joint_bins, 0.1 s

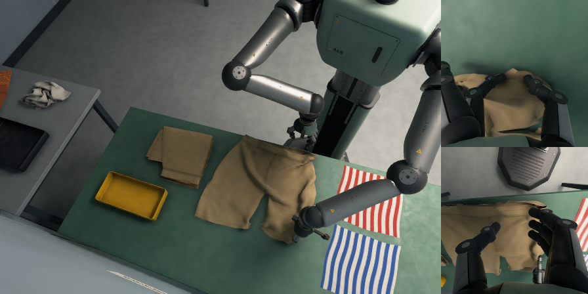R joints 79 10 -119 125 -71 -27 93, 262 -48 143, 0 -1 -100, -35 94 -1, 50, tips 0 -34 145, 23 33 147, 0 33 146, -23 32 146. L joints 62 19 -95 53 -62 -13 -54, 570 171 19, 0 0 -100, 100 5 0, 29, tips 0 24 144, 23 -103 129, 0 -22 147, -23 -98 133. Torso joints 913. Base. Camera 902 172 1280, -30 -37 -88, -64 76 -10

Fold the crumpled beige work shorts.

128 128 128 128 128 128 128 101 128 128 128 128 128 128 128 128 128 128 128 128 128 128 128 128 128 128 128 62 128 128 128 128 128 128 128 128 128 128 129 129 128 128 128 128
